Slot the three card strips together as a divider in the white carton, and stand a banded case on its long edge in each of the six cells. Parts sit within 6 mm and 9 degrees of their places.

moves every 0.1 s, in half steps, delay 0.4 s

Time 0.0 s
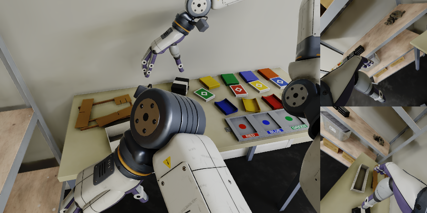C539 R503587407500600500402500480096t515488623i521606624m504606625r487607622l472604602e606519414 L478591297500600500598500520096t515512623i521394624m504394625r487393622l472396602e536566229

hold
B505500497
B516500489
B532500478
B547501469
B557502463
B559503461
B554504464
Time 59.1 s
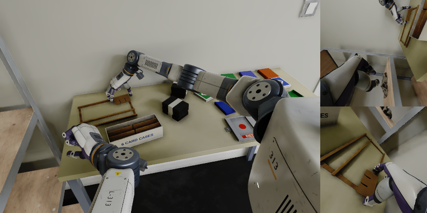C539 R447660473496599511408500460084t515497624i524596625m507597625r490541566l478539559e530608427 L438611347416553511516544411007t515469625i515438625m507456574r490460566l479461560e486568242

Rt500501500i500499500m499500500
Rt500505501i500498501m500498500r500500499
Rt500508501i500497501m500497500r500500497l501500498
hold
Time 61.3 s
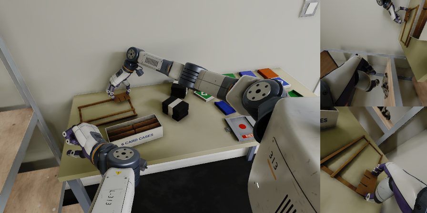C539 R447653473496599510408500461062t514509624i524584626m507587625r490543556l478542551e532606429 L438611348415552512514543411007t515469625i515438625m507456574r490460566l479461560e486568242

R500456451469526483500 L513486515495510515500
R499458453471526484500 L515486515497510516500
R499462453471526482500 L513488515496510518500
R499464457471526482500 L513488515496512518500
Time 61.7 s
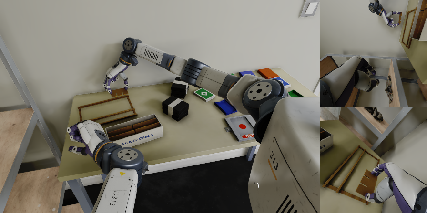C539 R447641463505600494403504474062t514509624i524584626m507587625r490543556l478542551e533603430 L440609350412545515506543410007t515469625i515438625m507456574r490460566l479461560e486568242

R498466459469528483500 L511486515494512517500e501492504
R500466459471528484500 L513488515495512515500e501492504
R502468460471526484500 L513486515495510515500e501494504
R502468462471526484500 L513488515496510518500e501498506
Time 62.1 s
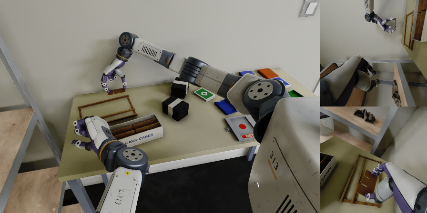C539 R447634454513596474401511490062t514509624i524584626m507587625r490543556l478542551e532602430 L442605353409535521495540409007t515469625i515438625m507456574r490460566l479461560e486568243

R501470464471526484500 L511486515496512518500
R499470463471526484500 L511488515496512518500
R501472464471526482500 L511486515497512516500
R501470464471526482500 L514488513497510516500
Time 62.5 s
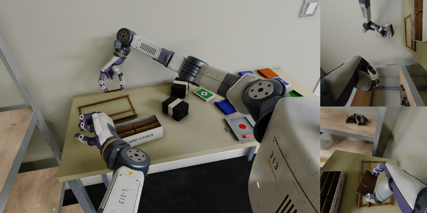C539 R447627445517587453402521504062t514509624i524584626m507587625r490543556l478542551e532602430 L445603356407526526484536408007t515469625i515438625m507456574r490460566l479461560e486567244

R503472464471526484500 L512486513495510515500
R503472464471526484500e517500507 L511488515494510517500
R503474464469526483500 L511486515494512517500
R503472464469526481500 L511488515496512518500
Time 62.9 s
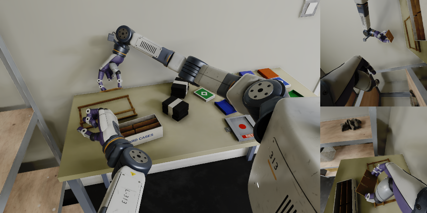C539 R447621437516574435407534516062t514509624i524584626m507587625r490543556l478542551e532602430 L447600359407516533474532409007t515469625i515438625m507456574r490460566l479461560e486567244

R503474464471528484500 L512488513496512518500
R503472464471528484500 L509488514497510516500
R504474462471526484500 L511486515497510516500e501494504
R504472462471526484500 L513486515494510517500e501494504
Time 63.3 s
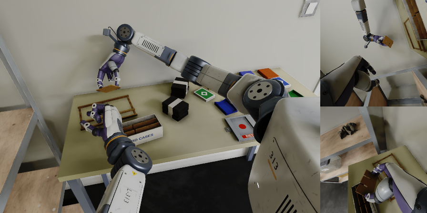C539 R448615430510558419415547523062t514509624i524584626m507587625r490543556l478542551e535602431 L450597362408507539464525410007t515469625i515438625m507456574r490460566l479461560e486567245

R504472462471526482500 L511486515494512517500e501494504
R506472460471526482500 L511488515494512517500e501496504
R504472458469526483500 L511486515497512516500
R504472458471526484500 L511488515497510516500
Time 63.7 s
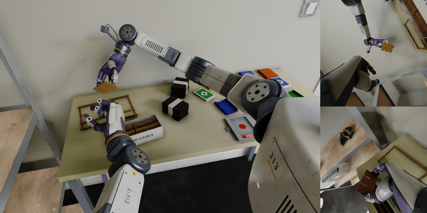C539 R448609422500541409425561527062t514509624i524584626m507587625r490543556l478542551e540604433 L452594365411498545455518412007t515469625i515438625m507456574r490460566l479461560e486566245

R504470458471526484500 L511486515496510518500
R505468456471526484500 L511486515496512518500
R505468456471526484500 L511486515496512518500
R505466454471526484500 L511486515495510515500
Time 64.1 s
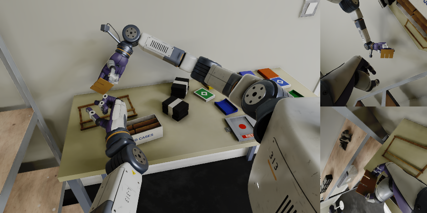C539 R448603414487524404438574526062t514509624i524584626m507587625r490543556l478542551e545604435 L454591368415490552447511416007t515469625i515438625m507456574r490460566l479461560e486566246

R506466452471526482500 L511486516495510515500
R506464448471526482500 L509484516495510515500
R507462446471526484500 L502486519497510514500
R505460444471526484500 L492484521498508512500
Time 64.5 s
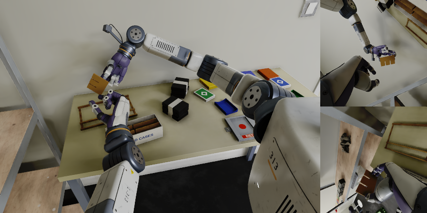C539 R448596406472508404450584521062t514509624i524584626m507587625r490543556l478542551e552602437 L456588371421482558441502419007t515469625i515438625m507456574r490460566l479461560e486567246

R505462444471526484500 L485488522e496524509
R506462448475522485500 L484492517e496526509
R504472460480516490500 L487498512e495532503
R503480474487512493500 L492498509e498522502
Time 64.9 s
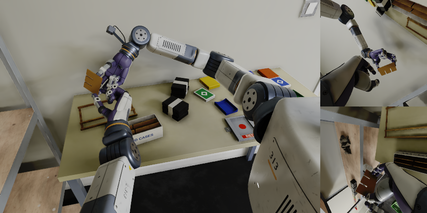C539 R449589396456494410463592512062t514509624i524584626m507587625r490543556l478542551e557599438 L457585375426477563436495423007t515469625i515438625m507456574r490460566l479461560e486568248

R500492488 Le498516500
R501496496
hold
hold
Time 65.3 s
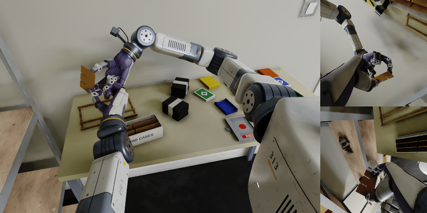C539 R449583388445485418471596503062t514509624i524584626m507587625r490543556l478542551e559597439 L455584378427476564436494424007t515469625i515438625m507456574r490460566l479461560e485573249

hold
L493498503500500502500
L489496506501500504500e499518506
L485494511501500504500e498530510
L485496513e498536510
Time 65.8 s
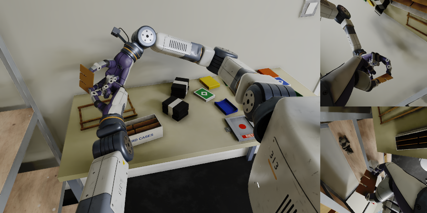C539 R449582387444485419471596502062t514509624i524584626m507587625r490543556l478542551e559597439 L455584378427476564436494424007t515469625i515438625m507456574r490460566l479461560e485574249

L483494513500500502500e498534510
L488496510e500530510
L493498507
hold
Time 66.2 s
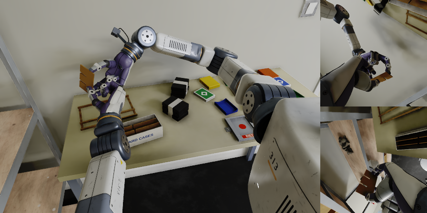C539 R449582387444485419471596502062t514509624i524584626m507587625r490543556l478542551e559597439 L452583380427474564436493424007t515469625i515438625m507456574r490460566l479461560e485578250

hold
hold
hold
hold
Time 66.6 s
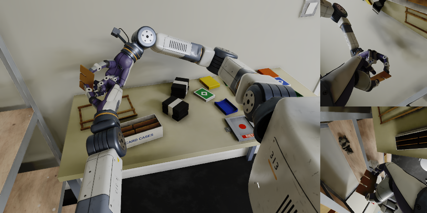C539 R449582387444485419471596502062t514509624i524584626m507587625r490543556l478542551e559597439 L450583381428474564436492424007t515469625i515438625m507456574r490460566l479461560e485582252

Lt501493500i501505500
L502500500e498508500
Lt500493500i500505500e500508500
Lt500494500i500505500
Lt500494500i501505500
Lt500498500i501506500
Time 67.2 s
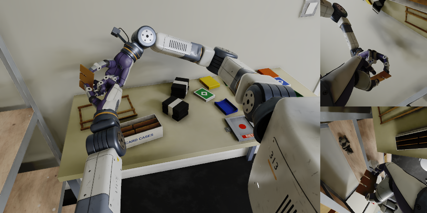C539 R449582387444485419471596502062t514509624i524584626m507587625r490543556l478542551e559597439 L451583381428474564436492424001t515465625i516441626m507456574r490460566l479461560e485582252

L500500502t500495498i500503499
Lt501491496i501507497m500500498r500500498l500500499
Lt501486495i501510496m500500497r500500497l501500497
Rt501507500i500498500m500497500r500500501l500499501 Li502511495m500500497
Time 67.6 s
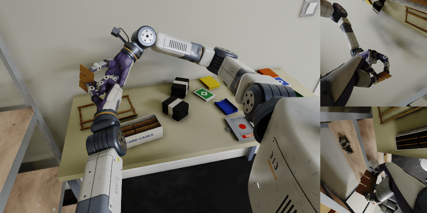C539 R449582387444485419471596502062t515509624i524584626m507587625r490543556l478542551e559597439 L451583381428474564436492424000t515461626i516445626m506456574r490460566l479461560e485583251

Rt501498501i500505500m500503500r500499502l501498503 L502498500m500500497r500500497l501499497e500508500
R500498500t501487500i500510500m500510500r500498505l501498506 Li502510496m500500497r500500497l501499497e500510502
Rt500484500i500513500m500513500r500498508 Lm500500497
R502500502t500484499i500510500m500511500r500499507l500499503 L498500498m500500497r500500497l500500498
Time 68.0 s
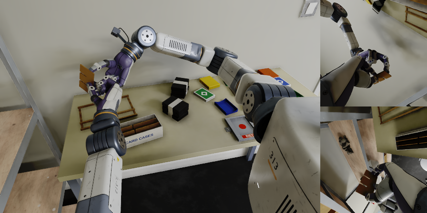C539 R449582387444485419471596502062t514509624i524584626m507587625r490543556l478542551e559597439 L451583381428474564436492424000t515459624i516446625m507456571r490460564l479461557e485583252

R505504507t500492499i500507500m500505500l500500502 L497500495
R511506516t500499500r500500502l500500502 L492500490i502511496m500500497r500499497l500500498
R519506528l500500502 L489500484500498500500
R522506533 L487498481m500500497l500499498
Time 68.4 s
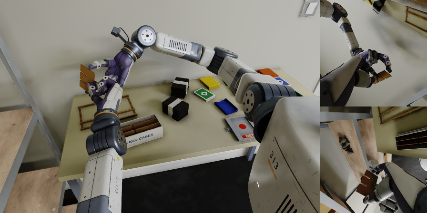C539 R449582387444485419471596502090t515494625i524597626m507600625r490540564l479540556e559597439 L451582382428474564436492424000t515458624i517446625m507456568r490460560l479460554e485584252

R519506528l500500501 L491496486t502489496m500499498r500499498
R511504516 L493498493
hold
Li501512495m500500499r499498499l500499499
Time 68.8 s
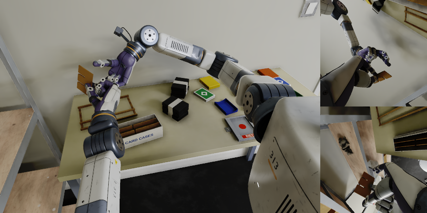C539 R452583392444485419471596502093t515493625i524601626m507601625r490540566l478540559e561603438 L449582379427474563436492423000t515458624i517445626m507456565r490459558l479460552e485585249

hold
hold
hold
hold
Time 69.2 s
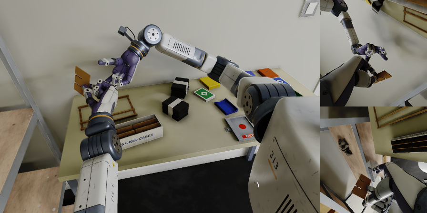C539 R454584394444485419471596502093t515493625i524601626m507601625r490540566l478540559e561605437 L448582378427474563436492423000t515458624i517446625m507455563r490458556l478459551e485586248

L502500500
hold
hold
hold
B500500499
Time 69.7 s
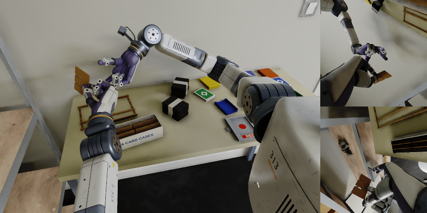C539 R454583394444485419471596502093t515493625i524601626m507601625r490540566l478540559e561605437 L448582378427474563436492423000t515459624i517446625m507455563r490457556l478458551e485586248

B500500494
B500500485
B500500474
R502500502 B500500463
B500500452
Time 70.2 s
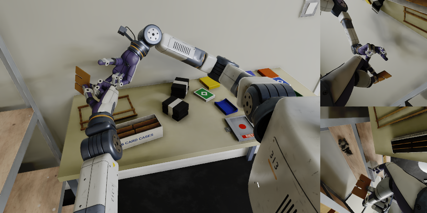C539 R454583395443485419471596502093t515493625i524601626m507601625r490540566l478540559e562605437 L449582379427474564436492424000t515459624i517446625m507455563r490457556l478458550e484586249

B500500443
B500500435
B500500428
B500500422
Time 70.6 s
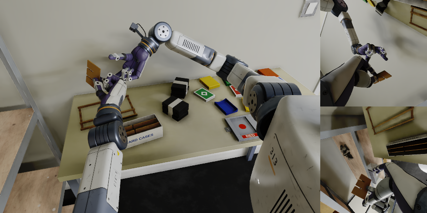C539 R464583407436485425472596505093t515493625i524601626m507601625r490540566l478540559e576605439 L457582392434474570429492430000t515459624i517446625m507455563r490457556l478458550e480586259

B500500419
B500500416
B500500416
B500500417
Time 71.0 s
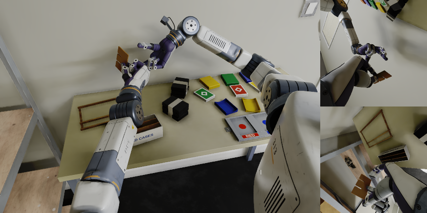C539 R488583429422485439473596511093t515493625i524601626m507601625r490540566l478540559e604605438 L478582416449474582416492446000t515459624i517446625m507455563r490457556l478458550e474586281

B500500419
B500500424
B500500429
B500500435
